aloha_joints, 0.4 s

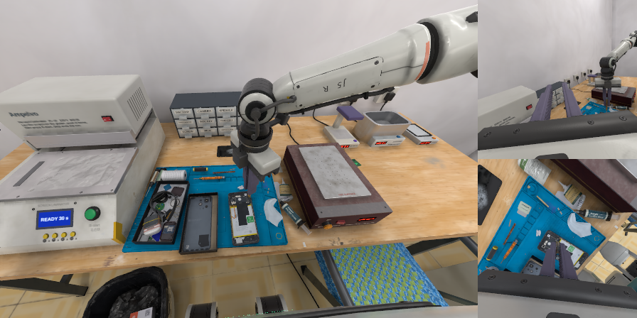R joints 117 20 -117 106 -69 68 140, 407 -61 95, 0 0 -100, -90 -44 0, 9. L joints 57 129 -70 126 29 47 -114, 377 345 354, 73 -68 1, -68 -73 0, 24. Torso joints 259. Base. Head -5 46. Camera 150 -7 479, 69 -6 -72, -9 -100 0
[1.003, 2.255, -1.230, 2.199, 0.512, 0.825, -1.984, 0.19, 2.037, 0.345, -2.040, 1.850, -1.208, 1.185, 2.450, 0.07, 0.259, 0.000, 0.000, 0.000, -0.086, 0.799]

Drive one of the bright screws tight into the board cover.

[1.004, 2.253, -1.235, 2.199, 0.512, 0.825, -1.988, 0.19, 1.951, 0.381, -1.947, 1.848, -1.281, 1.266, 1.565, 0.00, 0.260, 0.000, 0.000, 0.000, -0.086, 0.798]
